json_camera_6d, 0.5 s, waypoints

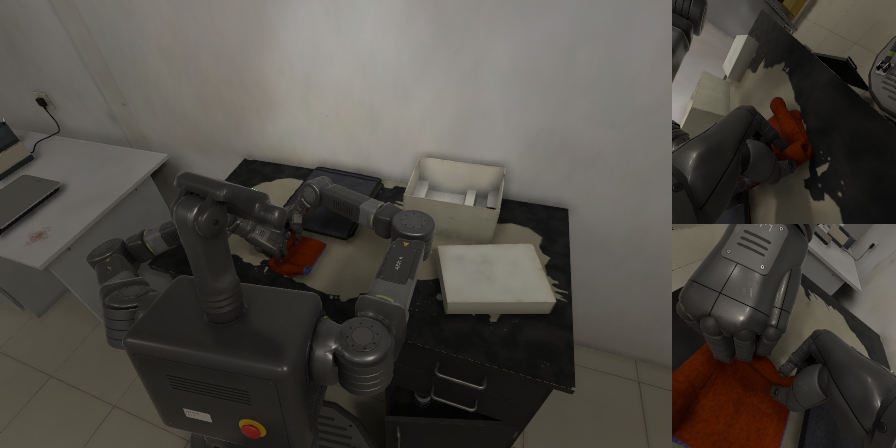R -140 48 1179, 6 76 64, -93 -19 31, 3, tips 15 28 125, 17 47 124, 6 44 66, -10 42 59, -21 41 53. L -171 104 1124, 20 54 82, -92 -17 34, 1, tips 14 -31 125, 17 -49 125, 6 -44 66, -10 -42 59, -22 -41 54. Base. Camera 870, -10 -71 -70
{"right": {"position": [-0.140, 0.048, 1.179], "rotation": [-0.362, 0.617, -0.699, -0.930, -0.193, 0.312], "gripper": 0.003, "thumb": [0.015, 0.028, 0.125], "index": [0.017, 0.047, 0.124], "middle": [0.006, 0.044, 0.066], "ring": [-0.010, 0.042, 0.059], "little": [-0.021, 0.041, 0.053]}, "left": {"position": [-0.171, 0.104, 1.124], "rotation": [-0.324, 0.825, -0.462, -0.925, -0.173, 0.340], "gripper": 0.001, "thumb": [0.014, -0.031, 0.125], "index": [0.017, -0.049, 0.125], "middle": [0.006, -0.044, 0.066], "ring": [-0.010, -0.042, 0.059], "little": [-0.022, -0.041, 0.054]}, "base": [0.000, 0.000, 0.000]}

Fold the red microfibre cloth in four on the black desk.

{"right": {"position": [-0.140, 0.048, 1.179], "rotation": [-0.361, 0.617, -0.699, -0.931, -0.193, 0.311], "gripper": 0.037, "thumb": [0.015, 0.010, 0.124], "index": [0.015, 0.083, 0.125], "middle": [0.006, 0.043, 0.073], "ring": [-0.010, 0.041, 0.063], "little": [-0.021, 0.040, 0.058]}, "left": {"position": [-0.171, 0.104, 1.123], "rotation": [-0.324, 0.825, -0.463, -0.925, -0.173, 0.339], "gripper": 0.048, "thumb": [0.015, -0.003, 0.124], "index": [0.015, -0.091, 0.126], "middle": [0.006, -0.043, 0.073], "ring": [-0.010, -0.039, 0.065], "little": [-0.021, -0.039, 0.060]}, "base": [0.000, 0.000, 0.000]}
